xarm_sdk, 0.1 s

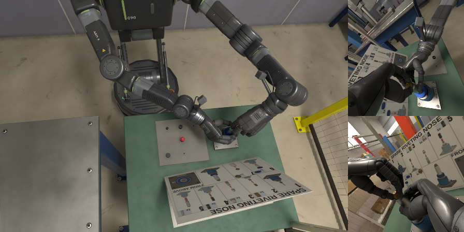R 639 298 132, 4 96 -27, 100 -4 0, 20, tips 15 28 124, 21 61 124, 4 63 124, -13 63 122, -28 64 109. L 639 298 177, 2 -2 -100, -39 92 -2, 10, tips 20 -34 123, 24 -60 125, 5 -57 125, -10 -41 57, -21 -40 52. Base. Camera 825 -33 911, -33 13 -93, 17 98 7
right.set_servo_cartesian([639.0, 298.0, 132.0, 179.2, -74.1, 88.5])
right.set_gripper_position(173)
right.move_thumb(15.2, 27.6, 124.4)
right.move_index(21.1, 61.2, 124.4)
right.move_middle(4.3, 63.1, 124.2)
right.move_ring(-12.8, 62.9, 121.8)
right.move_little(-28.1, 63.8, 108.5)
left.set_servo_cartesian([639.1, 298.3, 177.1, -178.7, 0.6, -156.7])
left.set_gripper_position(85)
left.move_thumb(19.5, -34.0, 123.5)
left.move_index(24.4, -59.8, 125.1)
left.move_middle(5.1, -57.3, 124.9)
left.move_ring(-9.7, -40.8, 57.3)
left.move_little(-21.1, -40.2, 52.1)
base.move(0.0, 0.0, 0.0)

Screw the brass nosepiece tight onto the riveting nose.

right.set_servo_cartesian([638.7, 296.3, 132.6, 180.0, -74.3, 87.9])
right.set_gripper_position(42)
right.move_thumb(16.4, 54.0, 114.9)
right.move_index(20.2, 51.1, 121.3)
right.move_middle(4.8, 54.2, 120.3)
right.move_ring(-12.4, 59.5, 120.9)
right.move_little(-27.1, 62.1, 108.2)
left.set_servo_cartesian([638.8, 297.8, 178.7, -178.7, 0.5, -156.8])
left.set_gripper_position(0)
left.move_thumb(18.5, -34.0, 123.5)
left.move_index(24.4, -58.8, 125.1)
left.move_middle(4.1, -57.3, 124.9)
left.move_ring(-9.5, -41.6, 57.5)
left.move_little(-20.5, -40.0, 52.3)
base.move(-0.1, 0.2, 0.0)
